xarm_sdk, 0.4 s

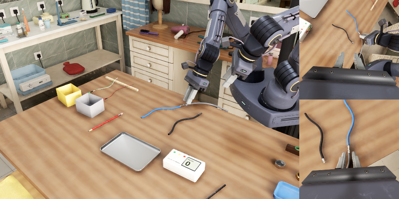R 486 132 27, 42 12 -90, 27 -96 0, 19. L 409 341 222, 27 -40 -88, -36 -89 29, 30. Camera 781 1156 668, -10 -85 -51, -99 14 -3
right.set_servo_cartesian([486.4, 132.4, 27.5, -180.0, -25.7, 15.6])
right.set_gripper_position(144)
left.set_servo_cartesian([409.1, 341.1, 222.0, 161.7, -22.6, -14.7])
left.set_gripper_position(234)

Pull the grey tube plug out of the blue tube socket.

right.set_servo_cartesian([492.3, 133.6, 15.2, -179.9, -26.1, 15.9])
right.set_gripper_position(0)
